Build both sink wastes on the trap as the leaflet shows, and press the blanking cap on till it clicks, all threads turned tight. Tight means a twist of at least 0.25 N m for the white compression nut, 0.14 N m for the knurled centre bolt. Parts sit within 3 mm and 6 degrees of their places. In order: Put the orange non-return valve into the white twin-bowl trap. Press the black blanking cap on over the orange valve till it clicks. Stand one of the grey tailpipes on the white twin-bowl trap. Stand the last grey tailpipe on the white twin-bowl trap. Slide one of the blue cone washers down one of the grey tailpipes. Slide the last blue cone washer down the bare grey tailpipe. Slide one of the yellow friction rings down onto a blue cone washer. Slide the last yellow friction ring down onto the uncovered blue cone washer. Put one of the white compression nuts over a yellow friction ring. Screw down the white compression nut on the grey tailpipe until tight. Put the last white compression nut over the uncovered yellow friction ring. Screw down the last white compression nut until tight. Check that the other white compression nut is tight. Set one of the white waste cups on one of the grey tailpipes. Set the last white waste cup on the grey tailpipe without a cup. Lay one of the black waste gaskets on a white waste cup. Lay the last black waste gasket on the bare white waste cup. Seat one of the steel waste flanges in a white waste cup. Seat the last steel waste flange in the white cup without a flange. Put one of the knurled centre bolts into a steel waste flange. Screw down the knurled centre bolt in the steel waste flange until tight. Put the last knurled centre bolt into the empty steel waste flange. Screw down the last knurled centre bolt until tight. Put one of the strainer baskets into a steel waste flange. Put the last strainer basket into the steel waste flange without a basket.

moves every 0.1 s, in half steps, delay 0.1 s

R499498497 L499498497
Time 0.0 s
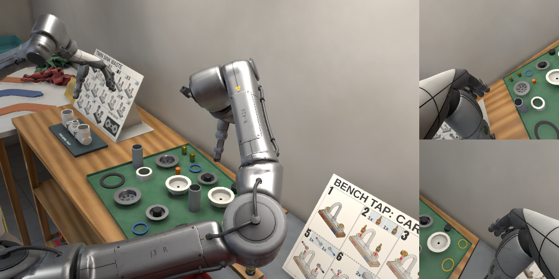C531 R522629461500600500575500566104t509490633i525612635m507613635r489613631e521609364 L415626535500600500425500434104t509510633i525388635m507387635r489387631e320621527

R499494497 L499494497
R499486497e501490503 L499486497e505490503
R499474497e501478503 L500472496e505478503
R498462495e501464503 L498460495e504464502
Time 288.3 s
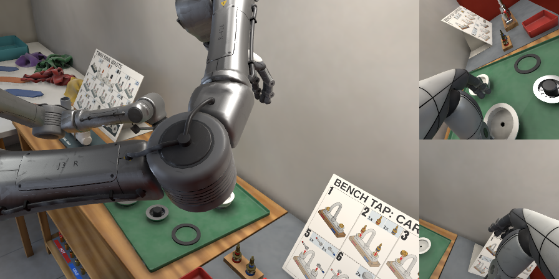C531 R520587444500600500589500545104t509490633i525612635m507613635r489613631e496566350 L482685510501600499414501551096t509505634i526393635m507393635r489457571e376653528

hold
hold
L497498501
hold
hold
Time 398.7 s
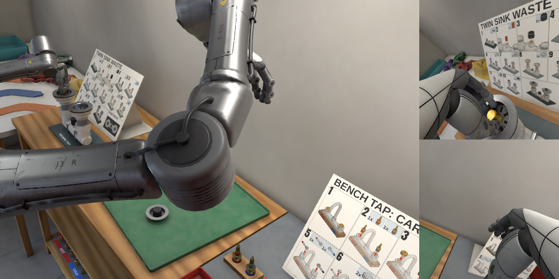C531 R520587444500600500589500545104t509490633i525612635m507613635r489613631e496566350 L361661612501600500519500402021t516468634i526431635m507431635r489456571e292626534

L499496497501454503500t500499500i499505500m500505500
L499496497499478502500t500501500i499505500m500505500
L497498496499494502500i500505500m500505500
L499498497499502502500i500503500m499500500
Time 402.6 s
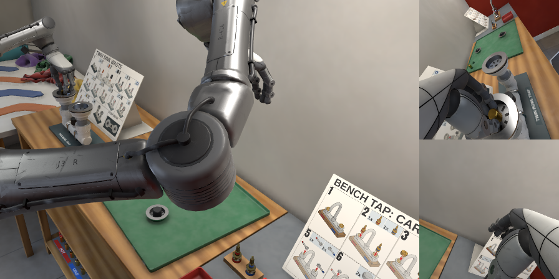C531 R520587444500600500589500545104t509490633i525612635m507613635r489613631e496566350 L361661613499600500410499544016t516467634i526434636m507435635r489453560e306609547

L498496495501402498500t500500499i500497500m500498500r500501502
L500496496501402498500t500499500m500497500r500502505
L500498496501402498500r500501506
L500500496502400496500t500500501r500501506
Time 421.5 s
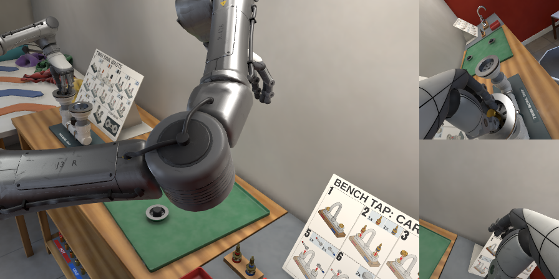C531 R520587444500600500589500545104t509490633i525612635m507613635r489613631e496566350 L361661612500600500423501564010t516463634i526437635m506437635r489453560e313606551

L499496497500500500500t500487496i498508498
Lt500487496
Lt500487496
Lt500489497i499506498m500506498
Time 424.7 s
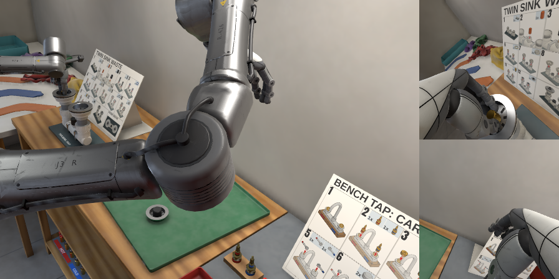C531 R520587444500600500589500545104t509490633i525612635m507613635r489613631e496566350 L361661612500600500541500409012t516466634i526439636m507436635r489457571e295612541

L497496496500568500500t501490497i499505498m499506498r500500497
L497498496500584500500t501488497i499506498r500500497
L497498496501596498500t501487496m499507497r500500497e450470470
L496498498501600498500t501486496i498507498m500508497r500500497
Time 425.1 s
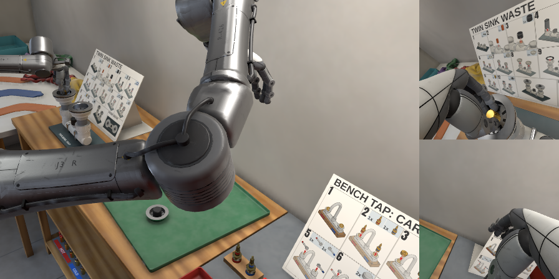C531 R520586444500600500589500545104t509490633i525612635m507613635r489613631e496566350 L361661612499600500490499400011t516464634i526439635m506436635r489457567e286609536

L496498498501598498500t501486496r500499497
L496498498501594498500t501486496r500499497
L496498500498590499500t501486496r500499497e512454516
L496498500500590500500t500486496
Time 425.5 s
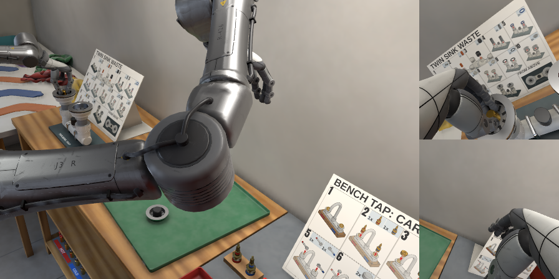C531 R520586444500600500589500545104t509490633i525612635m507613635r489613631e496566350 L361661612499600500428499430010t516464634i526439636m507437636r489456563e280599533

L497498501501590498500t500486496r500499498
L497498501499594497500t500486495
L497498501498598499500t500486495r500498499
L499498502498600499500t500486496
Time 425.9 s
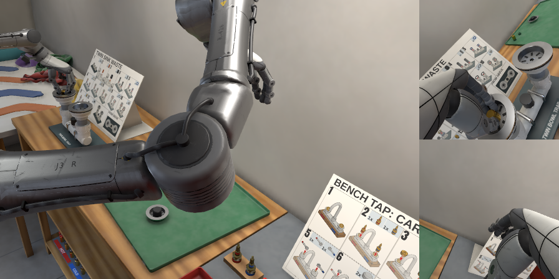C531 R520586444500600500589500545104t509490633i525612635m507613635r489613631e496566350 L361661612500600500401500489010t516464634i526439636m507437636r489455561e287600538

L499496502500600500500t500487496
L500496500500592500500t500487496
L500496500499578502500t500487496m499508496
L500496500499548502500t500487496
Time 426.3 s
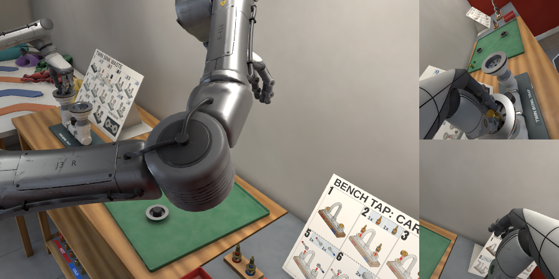C531 R520587444500600500589500545104t509490633i525612635m507613635r489613631e496566350 L361661612501600500416501554010t516464634i526438636m507436636r489453560e306606548

Lt499487496
Lt499487496
Lt499487496
Lt499491498i499505498m500506498
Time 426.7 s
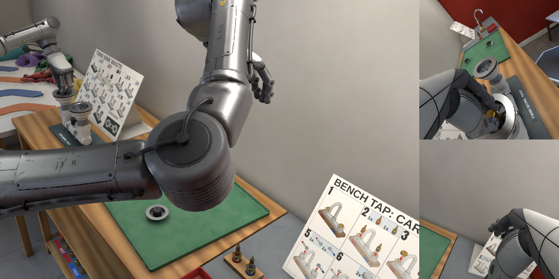C531 R520586444500600500589500545104t509490633i525612635m507613635r489613631e496566350 L361661612500600499424501565010t516464634i526438636m506436635r489453560e314606551

L503494499t500497499i500502499m500502499
L503492499502498501500t500501500i500499500m500499500
L501492498500492500500
L499492497500484500500i499500500m500499500
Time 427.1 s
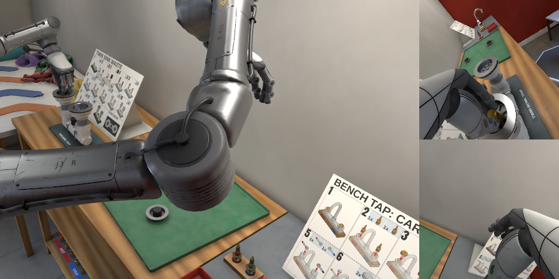C531 R520587444500600500589500545104t509490633i525612635m507613635r489613631e496566350 L361661612500600500424500565014t516465634i526436636m506436636r489453560e314606551

L499494497500460500500t500501500i499500500m500498500
L498494495500436500500t500503500i499498500m500496500
L497496494501418498500t499505500i499494499m500495500r500501503e407480458
L496496495501406498500i500493499r500501506
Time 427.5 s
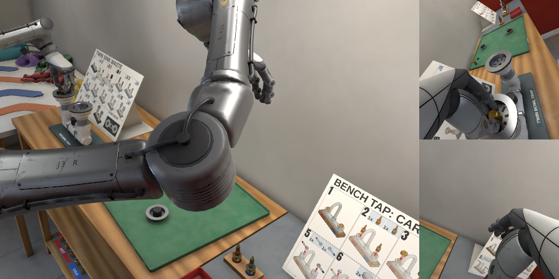C531 R520587444500600500589500545104t509490633i525612635m507613635r489613631e496566350 L361661612499600499406499535018t516468634i525434636m506433636r489453561e305605548

L497496496501400498500t500501500i500496499r500501506
L499498497503402499500t500499500i501500500m501499500r500501506
L500498496503408499500i500501500r500502505
L501498494502416496500t500499500i500501500e463456475
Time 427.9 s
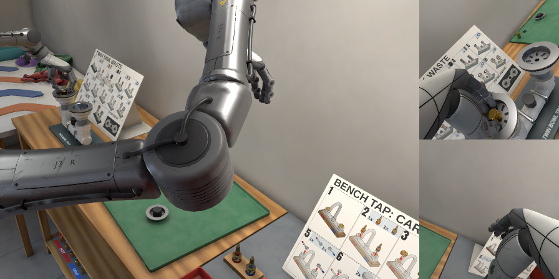C531 R520586444500600500589500545104t509490633i525612635m507613635r489613631e496566350 L360661613498600499406498467024t515470634i526429635m507430636r489455568e287597538

L502500492502416496500r500501502e473522478
L501500494503410499500e482574479
L501498498503404499500
L501500498503402499500
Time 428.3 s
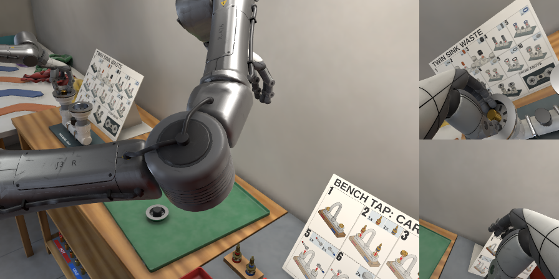C531 R520586444500600500589500545104t509490633i525612635m507613635r489613631e496566350 L361661612500600499444499417023t515469634i525430635m507430636r489457571e280598533

L501500498503402499500
L501500498502402501500m500501500
L501498498502408501500t501496500i500503500m500504500
L499498497501418503500t501495500i500504500m500505500
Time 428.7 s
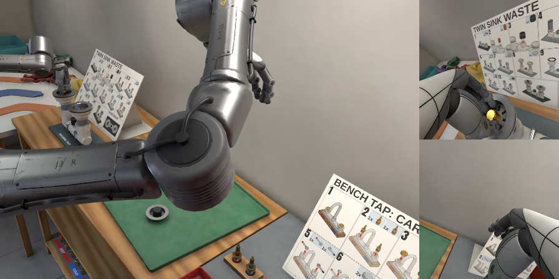C531 R520587444500600500589500545104t509490633i525612635m507613635r489613631e496566350 L361661612501600499510499401023t515469634i525430635m507430635r489457571e286608536

L496498498501440503500t501495500i500505500m500506500
L496496498501466503500t501495500i500505500m500506500
L497498496501486503500t500500499i500505500m500500499
Lt500500499i500505500
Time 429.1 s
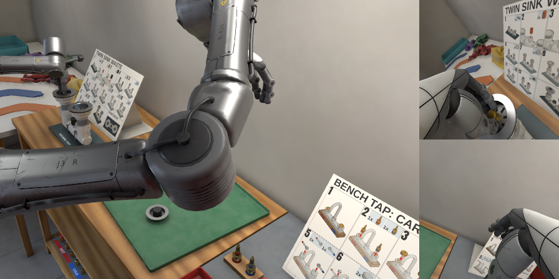C531 R520587444500600500589500545104t509490633i525612635m507613635r489613631e496566350 L361661612501600500545500411014t516466635i526436635m507436636r489457571e295612541

L499498497499504502500i500505500
L499498497500512500500t501493499i499501499m499504499
L497498496500528500500t501488497i499503498m499507498r500499497e478486490
L497496496500548500500t501489498i499502498m500506499r500500497
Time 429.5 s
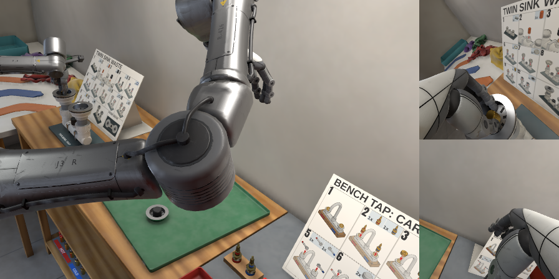C531 R520587444500600500589500545104t509490633i525612635m507613635r489613631e496566350 L361662612500600500540500409013t516466634i526438636m507436635r489457571e295612541

L497496496500568500500t501489498i499504499r500500497
L497496496501586498500t501488497i499504499m500506498r500500497
L497498496501598498500t501487496i499505498r500500497e450470470
L496498498501600498500t501486496i499506498m499508497r500500497
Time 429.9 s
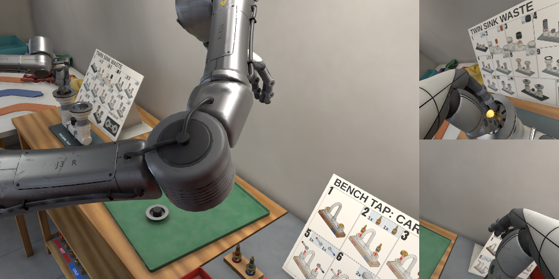C531 R520586444500600500589500545104t509490633i525612635m507613635r489613631e496566350 L361661612500600499489499401011t516464634i525438635m507436636r489456567e286608536

L498498499501596498500t501486496r500499497
L498498499501592498500t501486496r500499497
L496498500501588498500t501485495r500499497
L495498502500586500500t501485495e523486520
